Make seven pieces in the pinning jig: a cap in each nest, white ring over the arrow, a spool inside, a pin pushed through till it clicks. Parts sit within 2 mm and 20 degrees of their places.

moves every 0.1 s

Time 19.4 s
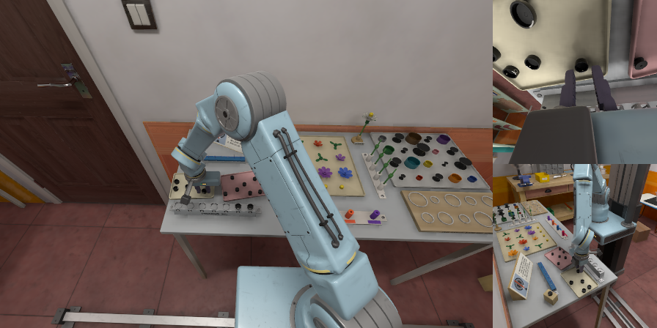C551 R459670356500600500600500502023e501556326

R500503500
hold
hold
R500500500500500500494
hold
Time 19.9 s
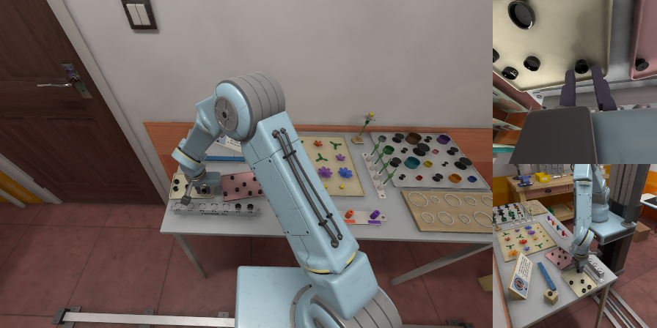C551 R459670356500600500600500502019e501556326

hold
hold
hold
R500496500
R501491500
R505484496
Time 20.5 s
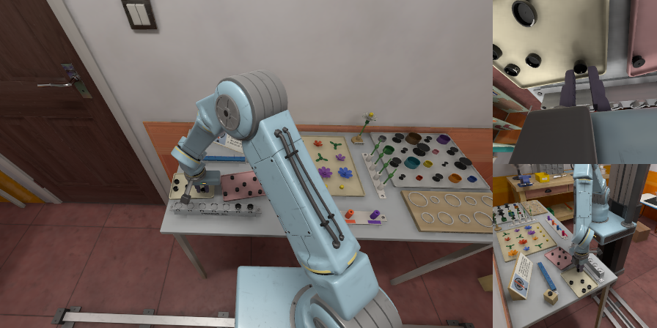C551 R459668356500600500600500502018e501555326

R510479491500501500500e515482492
R520477481500502500500e520475487
R530478473e522469480
R536482467500502500500
R537489466500502500500
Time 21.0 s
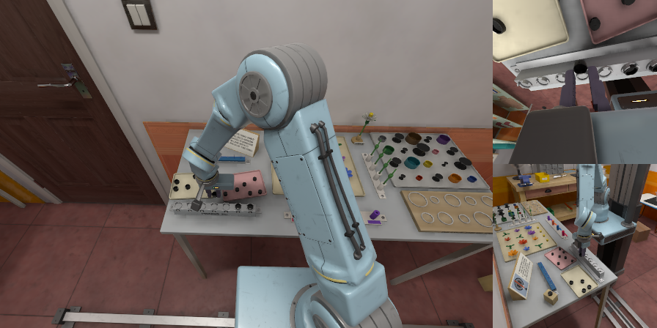C551 R471658345500600501600500499018e511541317

R530497473
R520503481500501500500
R510505491
R504504497
hold
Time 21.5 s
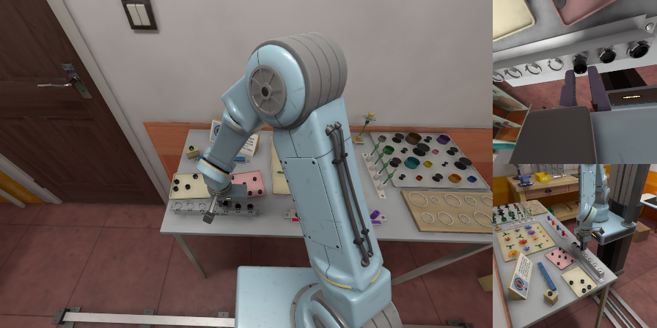C551 R481658336499600501600501497018e515536312

hold
hold
R500501500
R500502499499501499500
R500503499
R500504500
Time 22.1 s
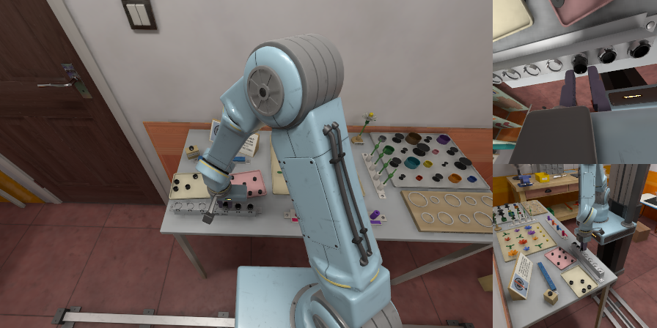C551 R481659336500600500600500496018e514537313

R500505500
R500506500
R500505500
R500503500500500500505
hold
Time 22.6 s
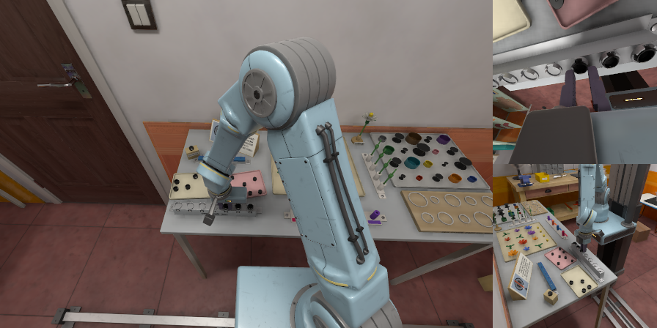C551 R481661336500600500600500496018e512539314

hold
hold
hold
R499499501
R498497501500501500500
R495494503500504500500
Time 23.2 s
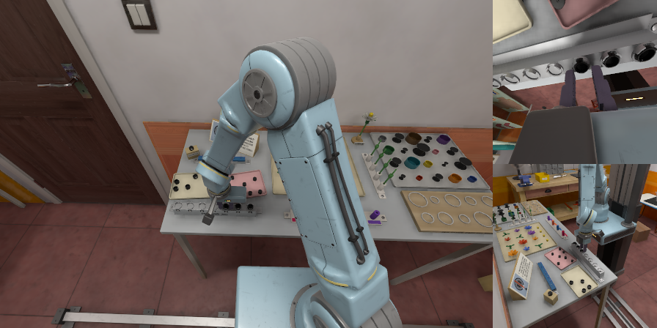C551 R480661336500600500600500495023e513538314

R489491507500508500500
R478490516500517500500
R467492525500527500500
R455497534500536500500
R448502539500541500500
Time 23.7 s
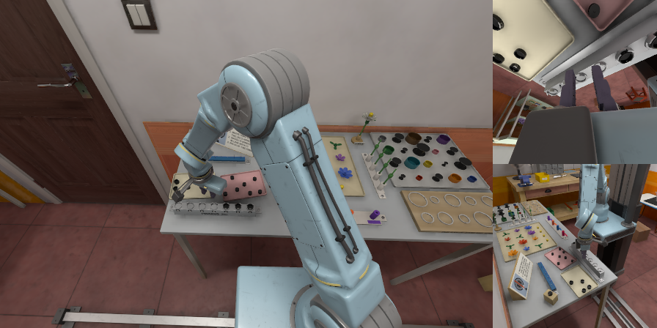C551 R463657349500600500587500450023e505542314

R448509539501541500500
R453515535501538500500
R463520527500530501500
R475521519500520501500
R488517510501511500500
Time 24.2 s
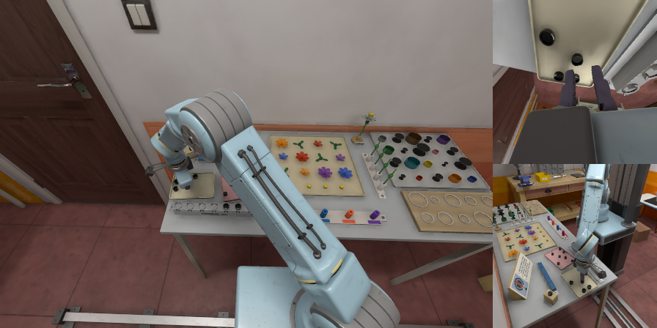C551 R443665363500600500547500412023e487560319

R496512504
R500506501
hold
hold
hold
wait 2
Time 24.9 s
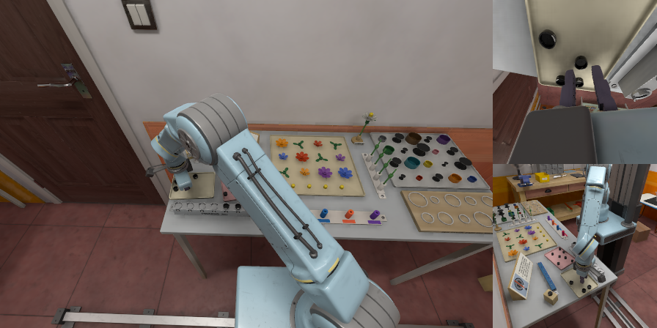C551 R443668364500600501546500411023e485563320

R500501500500499501500
R500503500500498501500
R500505500500498500500
R500505500
R500504500
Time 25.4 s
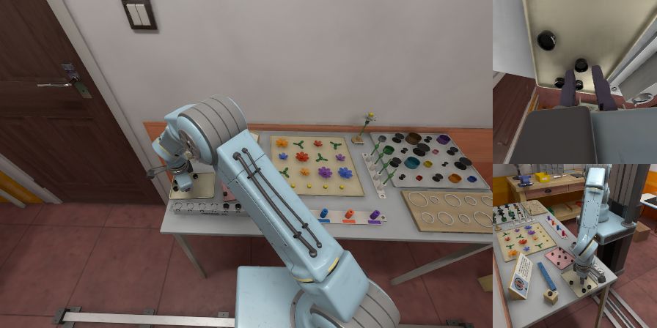C551 R443670364500600500548501412023e485564320

R500503500500500500494
R500502500
hold
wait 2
R500496500
R501491499500499500500
